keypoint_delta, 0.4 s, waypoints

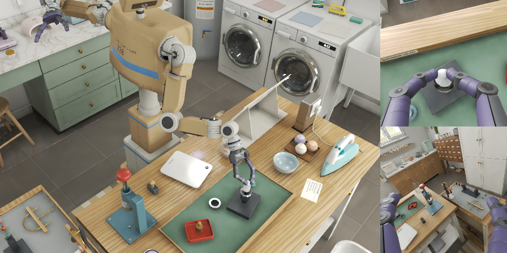R -589 773 1441, 17 27 -95, -94 33 -7, 126, tips 0 -74 146, 0 74 147. L 264 1219 1002, 34 74 -58, -86 0 -51, 10, tips 0 11 146, 0 -15 146. Base. Camera 1392, 1 67 74, 100 -2 0

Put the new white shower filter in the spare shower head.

R500500500500500500500500500 L495503497515501508499499498t500491496i500514495 B500500500
